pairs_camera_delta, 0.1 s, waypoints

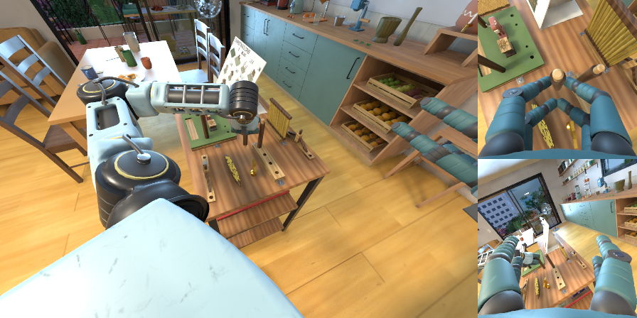R 291 -38 232, -9 -72 69, 92 20 33, 112, tips 19 -66 131, 19 66 131, -19 66 131, -19 -66 131. L 24 -114 596, 6 9 99, 100 6 -6, 14, tips 18 15 131, 19 -15 131, -19 -6 128, -19 6 128. Base. Head 49 50. Camera 540, 0 -64 -77

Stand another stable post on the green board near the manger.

R: position x=+1 y=+0 z=+0 rotation rx=+0.1 ry=+0.0 rz=+0.0 | L: position x=-33 y=-31 z=+23 rotation rx=+0.4 ry=-7.4 rz=-8.1 grip=-14 thumb thumb_x=+0 thumb_y=-9 thumb_z=-3 index index_x=+0 index_y=+16 index_z=-6 middle middle_x=+0 middle_y=+5 middle_z=-2 ring ring_x=+0 ring_y=-5 ring_z=-2 | base forward=+0 left=+0 turn_left=+0.0 | head pan=-0.3 tilt=-0.2
